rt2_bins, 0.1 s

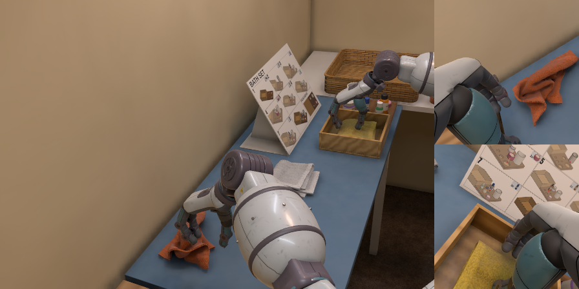R 570 -590 867, -3 0 -100, 100 -4 -3, 49, tips 22 24 153, 30 93 155, 6 93 155. L 759 193 940, 0 0 -100, -100 0 0, 52, tips 21 -22 153, 30 -94 155, 6 -94 155. Camera 343 943 1693, 38 -77 -50, -91 -40 -8

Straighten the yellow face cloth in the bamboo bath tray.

0 128 128 128 128 128 128 151 128 128 128 128 128 128 128 128 128 128 128 128 128 128 128 144 128 128 128 128 128 128 128 128 128
